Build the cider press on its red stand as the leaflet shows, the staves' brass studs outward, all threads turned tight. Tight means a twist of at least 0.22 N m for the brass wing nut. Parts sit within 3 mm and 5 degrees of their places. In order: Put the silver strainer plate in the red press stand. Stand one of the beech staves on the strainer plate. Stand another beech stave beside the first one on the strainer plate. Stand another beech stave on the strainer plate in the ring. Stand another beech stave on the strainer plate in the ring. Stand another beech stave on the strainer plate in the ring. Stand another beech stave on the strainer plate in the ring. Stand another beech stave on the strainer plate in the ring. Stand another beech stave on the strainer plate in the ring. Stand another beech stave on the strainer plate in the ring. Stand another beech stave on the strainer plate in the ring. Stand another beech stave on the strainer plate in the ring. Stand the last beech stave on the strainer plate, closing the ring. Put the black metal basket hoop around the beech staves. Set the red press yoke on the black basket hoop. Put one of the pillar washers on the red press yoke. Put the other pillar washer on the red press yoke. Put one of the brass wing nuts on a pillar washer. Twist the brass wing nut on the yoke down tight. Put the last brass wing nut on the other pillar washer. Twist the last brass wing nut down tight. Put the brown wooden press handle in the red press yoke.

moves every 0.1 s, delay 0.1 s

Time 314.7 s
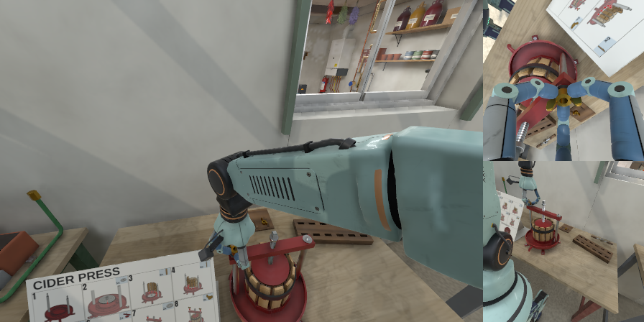C530 R497604312500600500478500598018t500483632i516505632m485509632e549511249

R500501501500547500500t500493500i504507500m494503500
R500499501500537501500t500493500i505508501m494503500
R501492501500521501500t500488502i515514505m487508505
R501486500500508500500t500495501i509510502m495503502
R500489500t500492504i516513508m488507509
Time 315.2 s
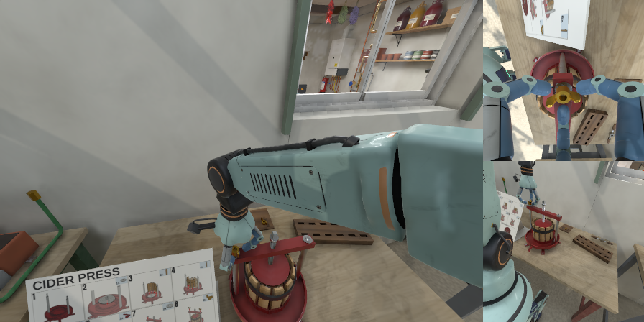C530 R497601312500600500532500595046t500470633i528518635m474515635e549511248

Rt500486511i516508511m482510511
R500500500t500470512i521509509m476514509
Rt500469508i520509505m476514505
Ri514507501m484509501
Rt500490499i508504500
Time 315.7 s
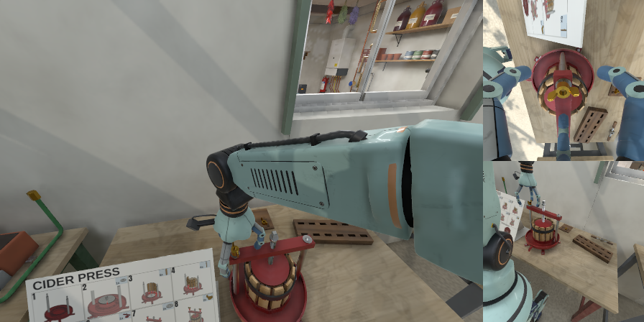C530 R497600312500600500532500595113t500436647i556533647m444532647e550511248

hold
Rt500498500
hold
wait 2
R500500501
R499501506
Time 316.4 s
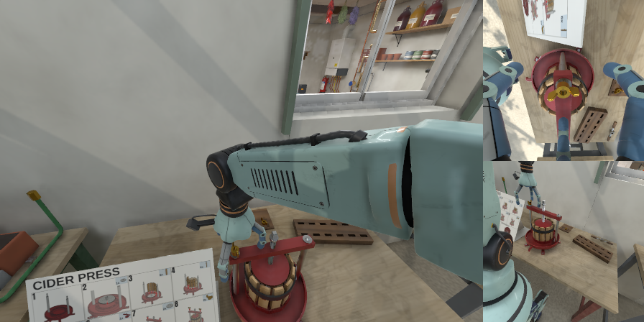C530 R497600312500600500532500595119t500432647i559534646m442534646e549511248

R498501513
R499501521
R501501525
R502500523
R502500520
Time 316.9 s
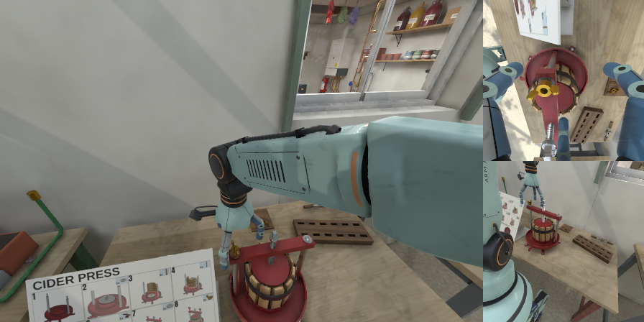C530 R497600322500600500532500595119t500432647i559534646m442534646e545513255

R501500520
R500500521
R506500520
R513500516
R519500508
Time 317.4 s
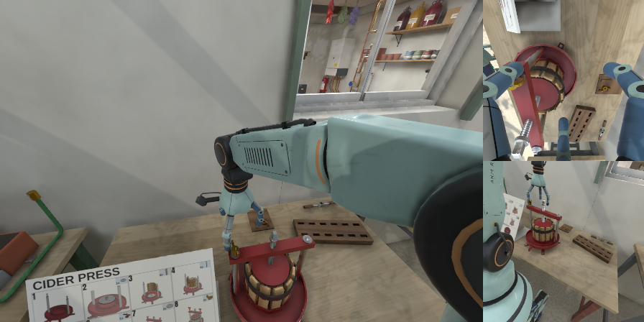C530 R499600332500600500532500595120t500431646i559534646m442534646e542515260

R521500499
R519500490t500503500
R513500483
R504500480
R495501479t500499500
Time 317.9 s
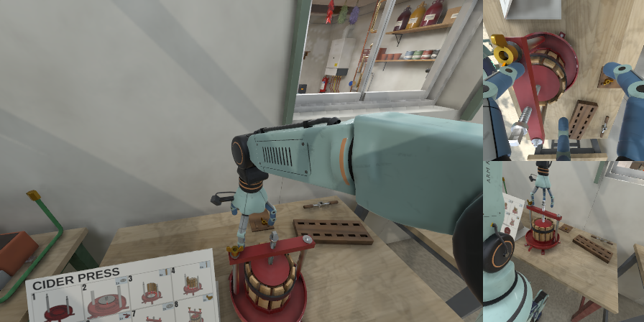C530 R508600329500600500533500594118t500434647i559534646m442534646e546513254

R487501484t500498500
R481501490t500497500
R479501501t500497500
R480500510t500497500
R487500517
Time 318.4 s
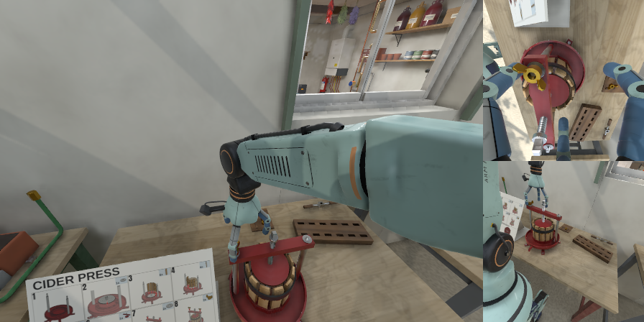C530 R500601324500600500532500595119t500432647i559534646m442534646e544513256

R495500521
R506501520
R514501516t500503500
R519500508
R521500500t500505500
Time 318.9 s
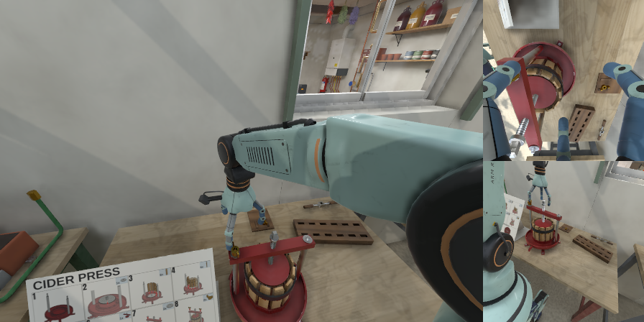C530 R501601333500600500532500595121t500429646i559534646m442534646e543515260

R519500490
R513500483t500503501
R504500480
R495501479
R486501484t500497500
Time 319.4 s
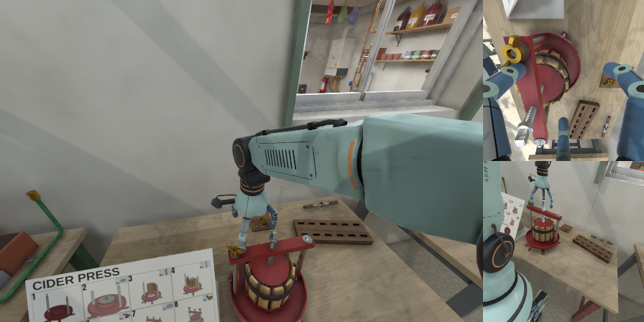C530 R507601327500600500533500595117t500436647i559534646m442534646e547512253

R480500491
R479500501t500496499
R480501510t500496499
R487501517
R496500521
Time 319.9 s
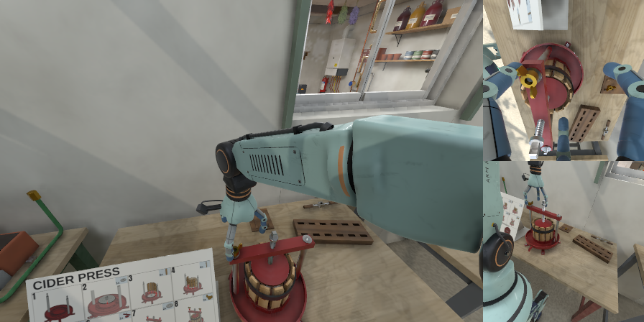C530 R498601326500600500532500595121t500430646i559534646m442534646e543514258

R506500520
R514501516t500503500
R519500508
R520500500t500505501
R514500497t500504501
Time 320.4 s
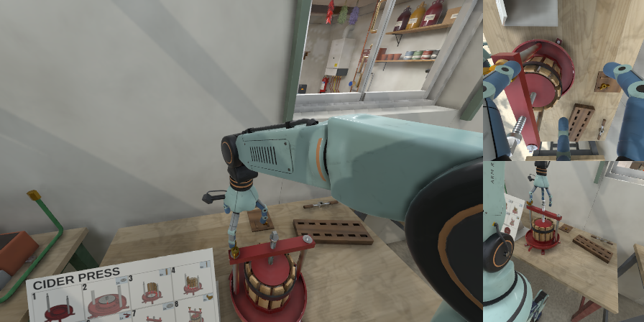C530 R503601333500600500533500595121t500430646i559534646m442534646e544515259

Rt500503501
hold
hold
R505500493
R509500485t500499500
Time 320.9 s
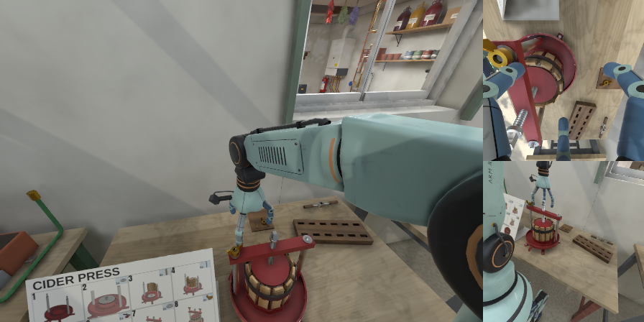C530 R506601332500600500532500595118t500434647i559534646m442534646e545514258

R505500480
R496500480
R487501484t500497499
R482501490
R480501499t500497499
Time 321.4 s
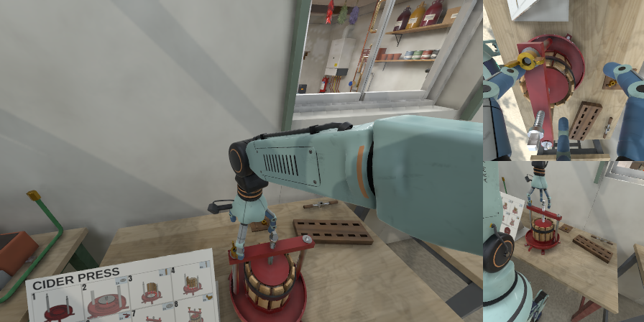C530 R504601324500600500532500595118t500434647i559534646m442534646e547512253

R480500507t500497499
R485500515t500498500
R493500519
R502501520
R510501518t500503500
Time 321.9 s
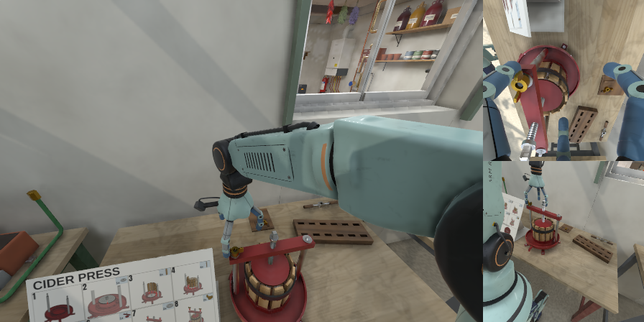C530 R498601329500600500532500595122t500428646i559534646m442534646e542515260

R516500512t500504501
R520500505t500505501
R520500496t500505501
R517500488t500505501
R510500482
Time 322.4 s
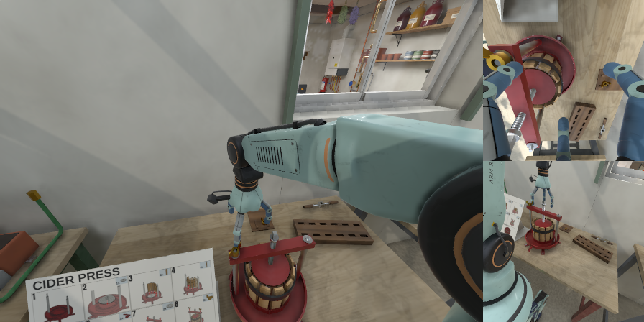C530 R506602332500600500533500594119t500433647i559534646m442534646e545514257

R502501479
R493501481t500498500
R485500485
R480500493t500496499
R479500500t500496499
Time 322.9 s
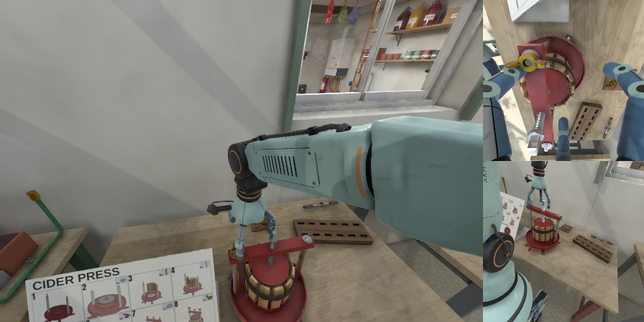C530 R504602323500600500532500595117t500436648i559534646m442534646e546513253

R483500507t500495499
R488500510
R490500512
R490500512
R491500511t500504500
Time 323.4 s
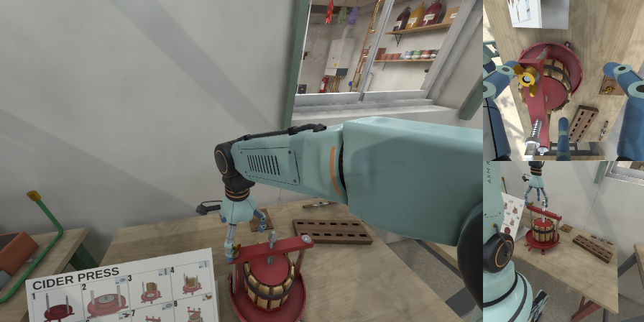C530 R499602326501600500528500596123t500426645i559534646m442534646e543514258

R492499510t500507501
R493499510t500510502
R493498510t500512503
Rt500515503
Rt500518503
